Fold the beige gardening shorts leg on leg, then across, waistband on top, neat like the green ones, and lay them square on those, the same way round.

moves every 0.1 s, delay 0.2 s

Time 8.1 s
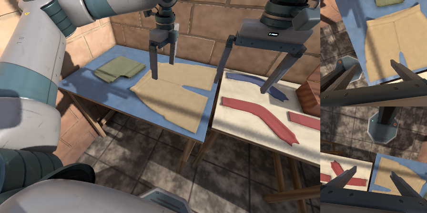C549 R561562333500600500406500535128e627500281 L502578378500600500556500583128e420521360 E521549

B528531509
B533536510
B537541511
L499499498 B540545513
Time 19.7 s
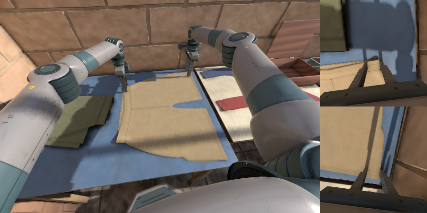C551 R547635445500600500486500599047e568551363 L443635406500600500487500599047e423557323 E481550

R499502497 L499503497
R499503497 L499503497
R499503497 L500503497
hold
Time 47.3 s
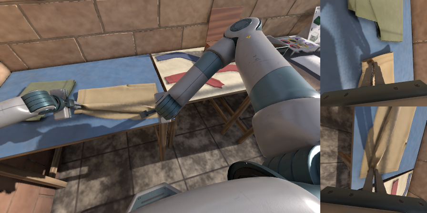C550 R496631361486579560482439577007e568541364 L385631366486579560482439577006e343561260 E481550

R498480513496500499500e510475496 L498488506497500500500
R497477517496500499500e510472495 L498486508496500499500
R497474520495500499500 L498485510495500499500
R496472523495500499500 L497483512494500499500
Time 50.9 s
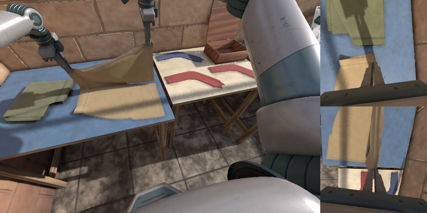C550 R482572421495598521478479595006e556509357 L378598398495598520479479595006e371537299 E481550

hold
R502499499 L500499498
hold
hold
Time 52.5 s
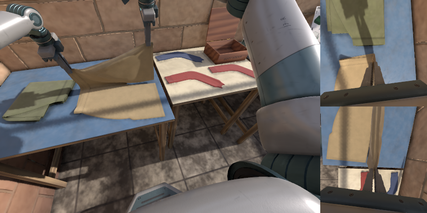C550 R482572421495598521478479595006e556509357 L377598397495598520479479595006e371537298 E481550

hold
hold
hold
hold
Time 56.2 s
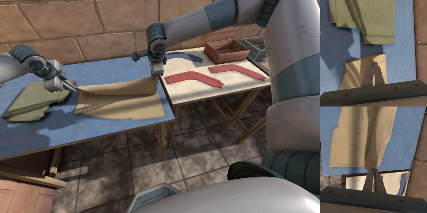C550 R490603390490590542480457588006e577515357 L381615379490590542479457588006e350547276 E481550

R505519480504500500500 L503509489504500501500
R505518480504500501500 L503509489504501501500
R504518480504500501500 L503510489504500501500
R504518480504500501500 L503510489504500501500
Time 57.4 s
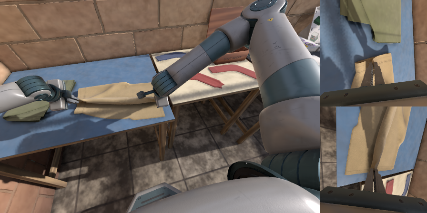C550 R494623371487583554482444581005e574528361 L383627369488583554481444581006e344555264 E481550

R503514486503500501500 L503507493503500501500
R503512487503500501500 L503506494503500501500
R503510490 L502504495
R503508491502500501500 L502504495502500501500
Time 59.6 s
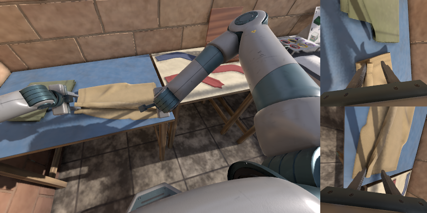C550 R494629367487579560482439577056e569537363 L384628369486579560482438577056e343559262 E481550

R503499486492500499500 L504498487492500498500
R504499483489500498500 L505498484489500498500
R505498481487500497500e506486497 L505497481487500497500
R506497480486500497500e507484497 L506497480485500497500e502484509
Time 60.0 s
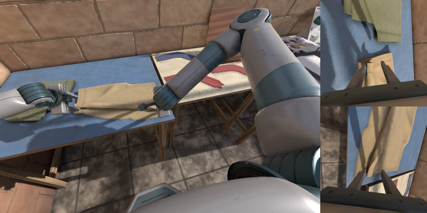C550 R495629364487582555482443580056e570535363 L384628367487582555482443580056e343557262 E481550

R506495480485500497500 L505495480484500497500
R505492481484500496500 L505491481484500497500
R504487483483500496500 L505486482483500496500
R504481484482500496500 L504481484483500496500
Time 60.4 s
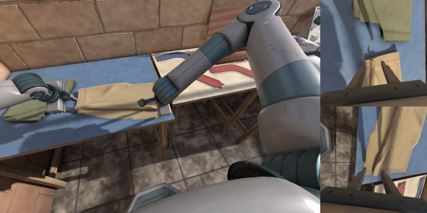C550 R497627358491591541480458589056e572530362 L386627360491591541480458589056e344552264 E481550

R503474488482500496500 L503474488482500496500
R502469491483500497500e512477492 L503469492483500496500
R501465495484500497500e509477492 L502465495484500496500
R500464497485500497500e507480493 L502463498485500497500
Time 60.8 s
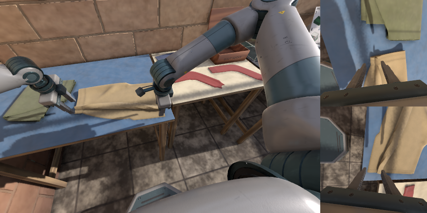C550 R498621353496598521478478595056e576523360 L387620355495598521478478595056e346547268 E481550

R500467498487500497500 L501467498487500497500
R500473499489500498500 L501472499489500498500
R500483499 L501482499
R501491499
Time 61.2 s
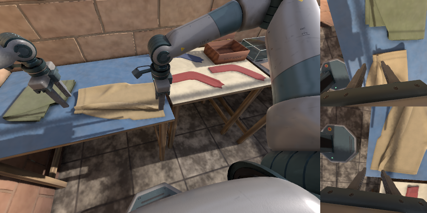C550 R498609352499600504478495597056e579516357 L387609355499600505478495597056e350540274 E481550

hold
hold
hold
hold
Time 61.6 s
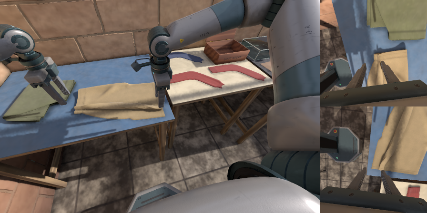C550 R498606352499600500478500598056e580515356 L387606355500600500478500597056e351538277 E481550

hold
hold
R500500500 L500499500
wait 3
L501499499
hold
hold
R499500501500502500500 L502499500500498500503
R498499502500505500505 L504499502500496500505
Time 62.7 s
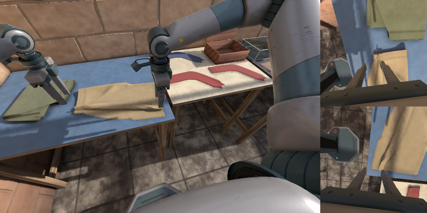C550 R498607352500600500478500598056e579515357 L387606355500600500478500597056e351538277 E481550

R496499505500509500500 L507499504500493500500
R495499507500513500508 L509499506500490500505
R493499509500516500500 L510499507500486500500e509496512
R491499511500519500505 L512499509500484500505e511497515
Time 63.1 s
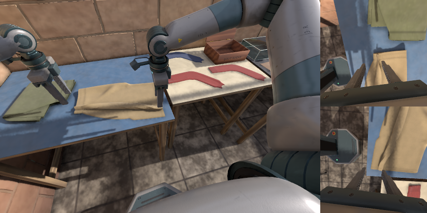C550 R496607353500600500485500599066e579515357 L389606356500600500472500596066e352538278 E481550

R489499513500521500500 L514499511500483500500e512498516
R488499515500521500505 L516500512500482500506
R487500516500521500500 L517501513500482500500
R486501517500521500505e483499503 L519501514500482500505
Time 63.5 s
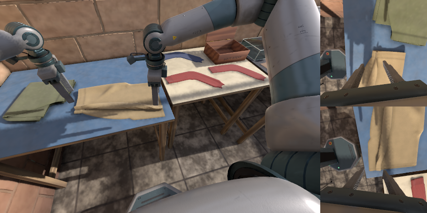C550 R493606358500600500507500600076e575515357 L393606360500600500455500589077e355537282 E481550

R486501517500522500500 L519500515500482500500
R486500517501522500504 L519500515500482500505
R486501517501522500500 L519501514501483500500
R486502517501521500505 L519502514501483500505
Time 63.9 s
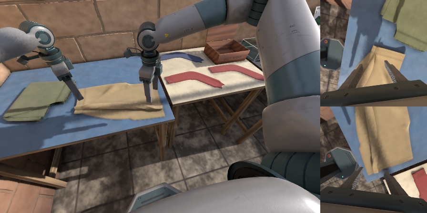C550 R488607364500600499532501595084e570514358 L399606365500600500437500577087e360537288 E481550

R486503517500521500500 L519503514501483500500
R485503517500521501505 L518504515500482500505
R486504517501521501500 L518505515500482500500
R486505517501521500505 L518505514500482500505e519501517
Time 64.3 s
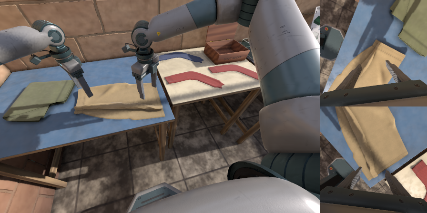C550 R483608370500600499555500583095e564515359 L405608370500600500422500563097e365537293 E481550

R486506516501521500500 L518507513500482500500
R486508516500522500504 L517508513500482500505
R487510515500522500500e480506502 L516510512500482500500
R488512514501522500505 L515512512501483500503
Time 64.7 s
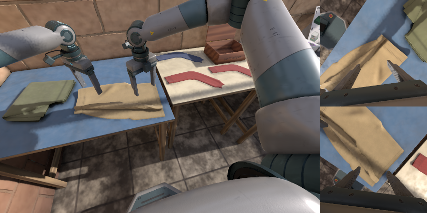C550 R478610376500600500575500567103e559516360 L411610375500600499410500544107e371537299 E481550

R489514513501521500500 L513515511501483500500
R491517510501521500500 L512517509501483500500
R492519508501521501500 L510519507500482500500
R494520507501521501500 L508520506500482500500
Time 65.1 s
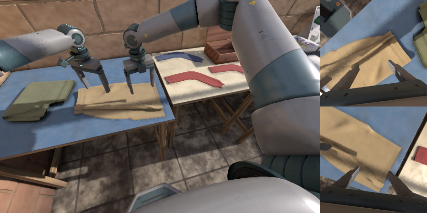C550 R474615381500600500589500545108e552518360 L416614379500600500403500525110e376540303 E481550

R496521505500521500500 L506521504500483500500
R497521504500521500500 L505521503501485500500
R498522502500519500500 L504522501501490500500
R499521501501516500500 L503521501e506512504
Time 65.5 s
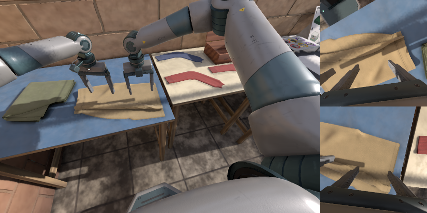C550 R472622383500600500598500521108e548521361 L418622382500600499400500504110e379544306 E481550

R499519500 L502519500e505510503
R500517499 L501517500500500500500
R500515499500501500500 L500515499
R500512499 L500513499
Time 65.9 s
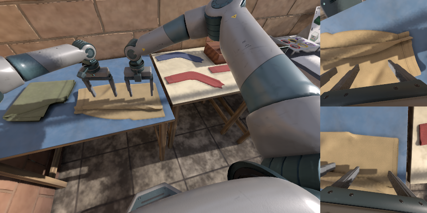C550 R471630384500600500600500504108e546526362 L419630382500600500400500497110e381548307 E481550

R500509499 L501510499
R500507499 L501507499
hold
hold
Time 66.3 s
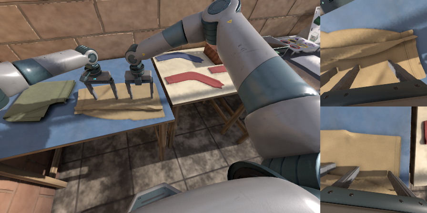C550 R471634384500600500600500504108e545529362 L419635382500600500400500497110e381551307 E481550

L500499499
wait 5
R501498499
hold
hold
hold
R500499494 L500499493
R500500488500501501500 L500499487
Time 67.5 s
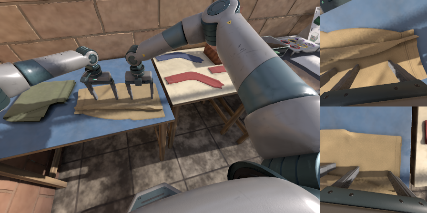C550 R471635384500600500600500504108e545529362 L419635382500600500400500497110e381552307 E481550

R500500484 L500499483
R501499483 L500499483
R501499483 L501499483
R501499483 L501499483500499500500
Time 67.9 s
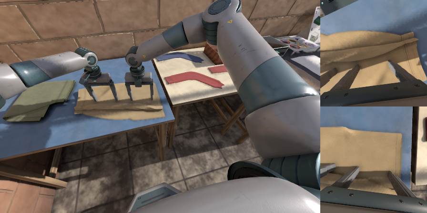C550 R471635381499600500600501503108e545529362 L419635379500600500400500497110e379552305 E481550

R501500482 L501499482
R501499482 L501499482e491497493
R501499482 L501499482
R501499482 L502499483
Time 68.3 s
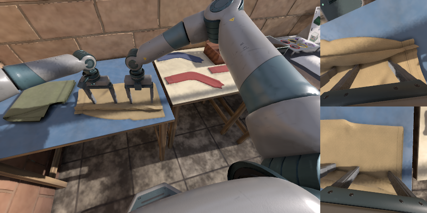C550 R471635376499600500600501503108e546527362 L419635374500600500400500497110e375552302 E481550

R501498483 L501499482
R501498483e495495498 L501499483
R501498483e495495498 L501498483
R501499482e494495498 L500498482
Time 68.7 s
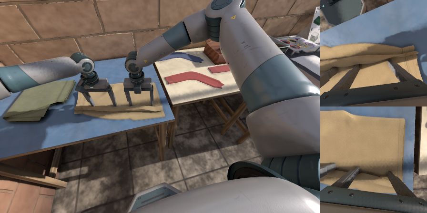C550 R472635370499600500600501503108e546526362 L420635368500600500400500496110e371550300 E481550

R501498482e496497499 L500497482
R501498483e498500500 L501498482
R501498482 L501498483
R501498483 L502498483
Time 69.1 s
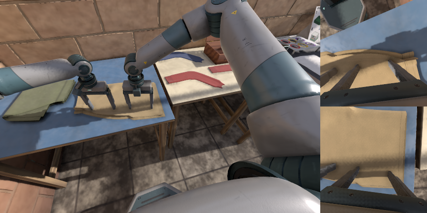C550 R472634364499600500600501503108e545522361 L420634362500600500400500497110e368549297 E481550

R501498483 L502497483
R501497483 L501497482
R502497482 L501497482
R501497482 L501498483
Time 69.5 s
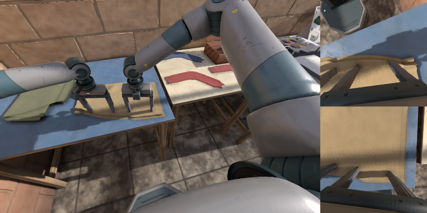C550 R472634359499600500600501503108e545521361 L420634358500600500400500497110e365549294 E481550

R501498483 L501498483
R501497483 L501497483e494495494
R501497483 L501496483e494495494
R501495483 L501495483
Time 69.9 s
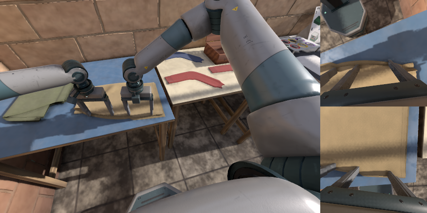C550 R472633353499600500600501503108e544520361 L420633351500600500400500496110e362549291 E481550

R501495482 L501495482
R501495482e493493498 L501495482
R502495482e493493498 L501495483
R502495483e494494498 L501495483
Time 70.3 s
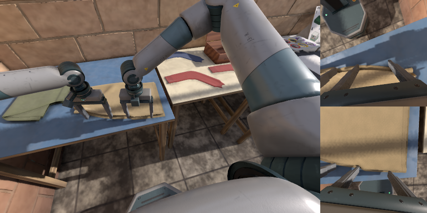C550 R472631347499600500600501503108e543518360 L420631345500600500400500497110e360546288 E481550

R502495483e495497498 L501495483
R501494484 L502493483
R501488484 L502487484
R501481486 L501480486
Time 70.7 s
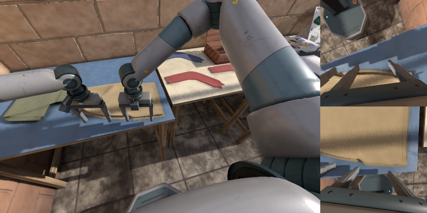C550 R473631342499600500600501503108e541516359 L420631340500600500400500497110e357546286 E481550

R501474489 L501475490
R501473494 L501473493
R501480496 L501480496
hold
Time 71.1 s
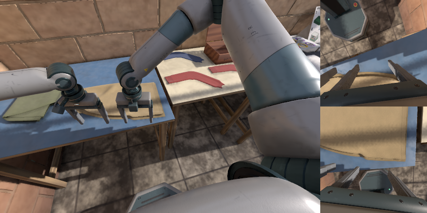C550 R473625337499600500600501503108e541511358 L421625335500600500400500496110e355543283 E481550

hold
hold
hold
hold
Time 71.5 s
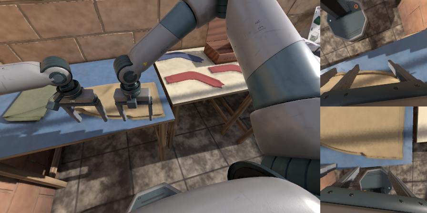C550 R473620336499600500600501503108e543509357 L420620335500600500400500497110e355540282 E481550

B502501500
B509503500
B519506501
B528509501
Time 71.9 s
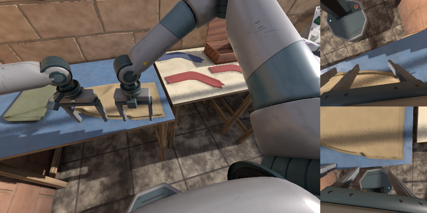C550 R472620337499600500600501503108e543509357 L420620335500600500400500497110e355540282 E481550

R499501502500500499500 L499501502 B536512502
B543515502
B547516502
B549516502
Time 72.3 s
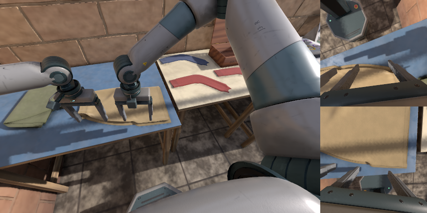C550 R472620337500600500600500503108e544509355 L420620335500600500400500497110e356540281 E481550

B550516502
B548516502
B544515502
B538513502
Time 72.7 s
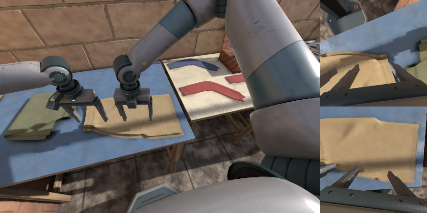C550 R473620336500600500600500503108e544508354 L421620335500600500400500497110e357540280 E481550

B531511501
B523508501
B513504501
hold
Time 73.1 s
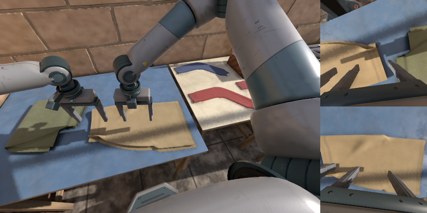C551 R473620336500600500600500503108e544508355 L421620334500600500400500497110e356540280 E481550

hold
hold
hold
hold
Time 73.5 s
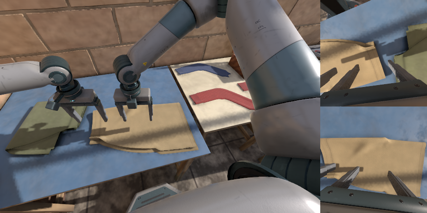C550 R473620336500600500600500503108e542508357 L421620334500600500400500497110e355540282 E481550

hold
hold
hold
R501499499 E506500
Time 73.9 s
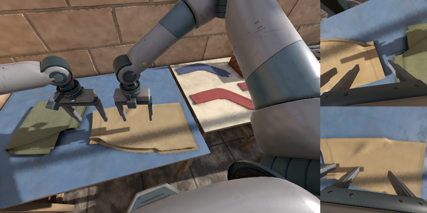C550 R473620336500600500600500503108e542508357 L421620335500600500400500497110e355540282 E481550

E526502
E555505
E579508
E586508
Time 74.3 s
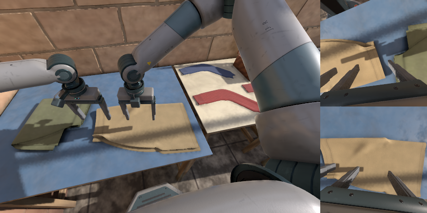C551 R479620338500600500600500497108e549508354 L427620339500600500400500502110e358540291 E484551

E569506
hold
hold
hold
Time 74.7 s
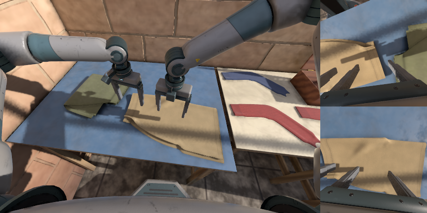C552 R514620339500600500593500464108e586508331 L465620357500600500406500535110e384540334 E504552

hold
hold
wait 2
R501499502500500500497 L499499498500499500494
R501499504500499500491 L497499496500498500481
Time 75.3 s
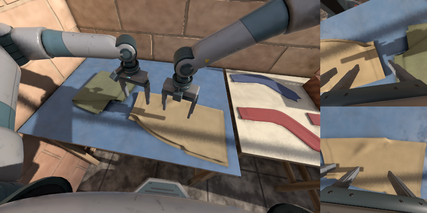C553 R517620339500600500592500461108e589508328 L469620359500600500408500538110e388540338 E506553

R502499508499499499500 L494500494501497500500
R502499511499498499492 L491500493501496500488
R501499515499497499500 L489501491501495500500
R500498518499497499492 L488502490501495500488
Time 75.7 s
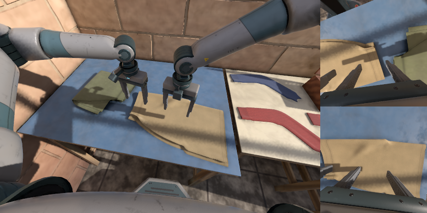C553 R518620341501600499592499462091e589508328 L468620357500600500407500536079e387540338 E506553

R499498522499497498500 L488503490501495500500
R498498525499497498492 L487504490501495500487
R496499526500497498500 L488506491501496500500
R493499527500497499492 L489508492501495500494
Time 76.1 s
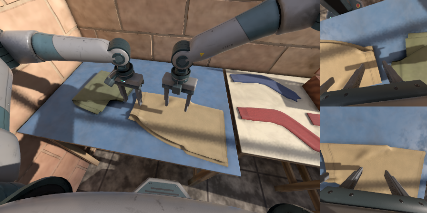C553 R518619347502600498594497465075e588510329 L464621355500600502405500531055e382540335 E506553

R491499526500497499500 L490510493501495500500
R489499526499497499493 L492512493501495500500
R486500524499496498500 L493514495
R484500523499496498492 L495515496500497500500
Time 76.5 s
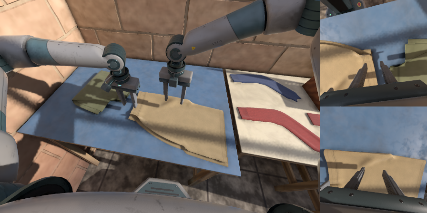C553 R515619357504600497595495469060e584513332 L460624352500600503403500525048e378542332 E506553

R482500521 L497514498
R481500519500497499496 L498513498
R479501517500497499500 L500510499
R477501516499497498500 L500508498
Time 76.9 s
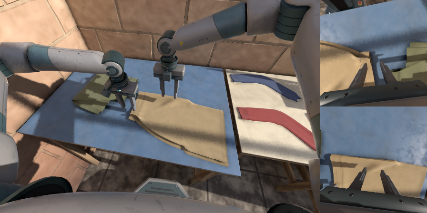C553 R509620365507600495596492473048e577517334 L458629351500600503402500522048e377545331 E506553

R476501515499497498500 L500505495
R476502513499497499500 L499503491
R475502512500497499500 L498501489
R474502510 L498500488
